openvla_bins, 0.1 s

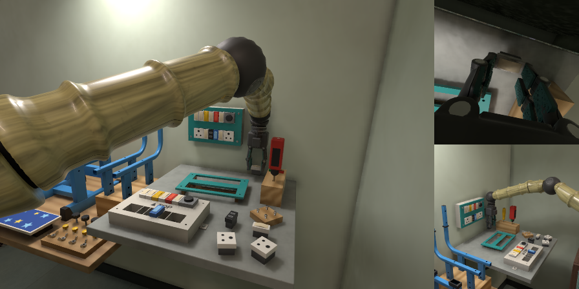R 167 91 984, -2 97 25, 94 11 -31, 44. Base. Camera 394, 3 -97 -25

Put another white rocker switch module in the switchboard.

121 117 114 128 118 125 77 128 128 128
